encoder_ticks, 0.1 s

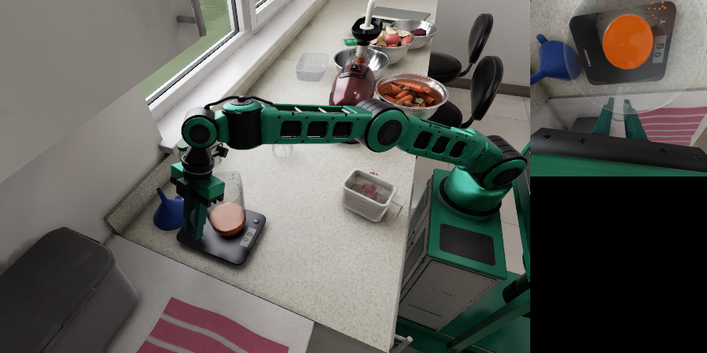R joints -32 57 17 27 8 78 -44, 944 501 1011, 10 38 -92, -97 25 0, 22. Camera 585 756 1603, 33 -60 -73, -91 -41 -7
1687,2695,2246,2352,2134,2938,1544,22

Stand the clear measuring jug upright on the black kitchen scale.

1684,2696,2241,2347,2134,2945,1545,0
